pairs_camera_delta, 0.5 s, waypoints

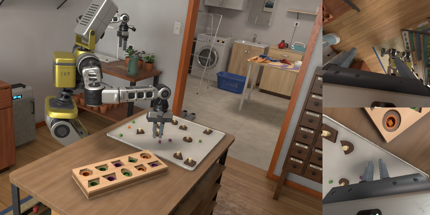R -18 127 1323, -12 94 31, -97 -4 -25, 17. L -288 -447 2130, -13 92 36, 37 39 -84, 110. Base. Camera 690, 13 -92 -36

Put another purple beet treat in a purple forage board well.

R: position x=+17 y=-3 z=+85 rotation rx=-5.9 ry=+9.0 rz=+2.8 | L: position x=+0 y=+0 z=+0 | base forward=+0 left=+0 turn_left=+0.0
